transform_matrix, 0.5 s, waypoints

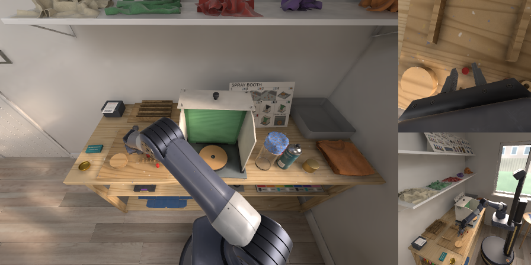R 536 498 44, 36 20 -91, 49 -87 0, 36. Base. Head 0 49. Camera 19 156 786, 66 0 -75, 0 -100 0
matrix: 0.790 0.495 0.363 0.536 0.452 -0.869 0.202 0.498 0.415 0.004 -0.910 0.044; gripper: 0.036
base: 0.000 0.000 0.000
head: 0.001 0.850

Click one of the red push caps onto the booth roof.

matrix: 0.790 0.495 0.362 0.534 0.449 -0.869 0.209 0.497 0.418 -0.003 -0.909 0.024
